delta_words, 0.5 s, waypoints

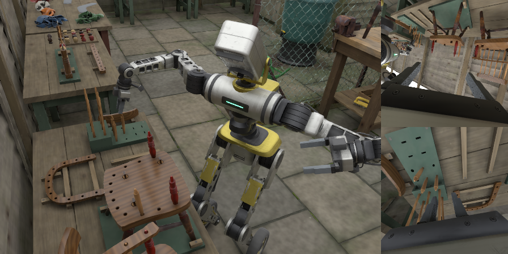R -332 842 1312, -24 97 -10, 39 0 -92, 34. L 370 615 714, -92 34 20, -21 0 -98, 110. Base. Camera 1089, 2 58 81, 100 -3 0

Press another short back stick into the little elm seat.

R left 14 down 62 away 93 tipaway 0 L down 1
